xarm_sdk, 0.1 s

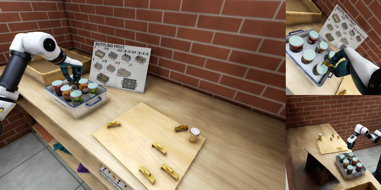R 590 -280 192, 0 0 -100, 100 -7 0, 7, tips 15 36 124, 23 58 126, 7 57 125, -10 42 56, -22 42 51. Base. Camera 103 -742 525, 80 20 -56, 26 -96 4
arm.set_servo_cartesian([590.2, -279.8, 192.4, 180.0, 0.0, 85.7])
arm.set_gripper_position(61)
arm.move_thumb(15.5, 35.8, 124.1)
arm.move_index(23.4, 57.7, 125.6)
arm.move_middle(6.8, 57.5, 125.4)
arm.move_ring(-10.0, 42.2, 56.1)
arm.move_little(-21.9, 42.1, 50.8)
base.move(0.0, 0.0, 0.0)

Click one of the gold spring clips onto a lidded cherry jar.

arm.set_servo_cartesian([590.2, -281.7, 191.6, 180.0, 0.0, 85.7])
arm.set_gripper_position(0)
arm.move_thumb(17.1, 52.9, 117.7)
arm.move_index(21.8, 48.6, 122.4)
arm.move_middle(6.0, 48.7, 121.4)
arm.move_ring(-10.5, 41.6, 56.7)
arm.move_little(-21.2, 41.3, 51.3)
base.move(-6.1, 41.6, 0.0)
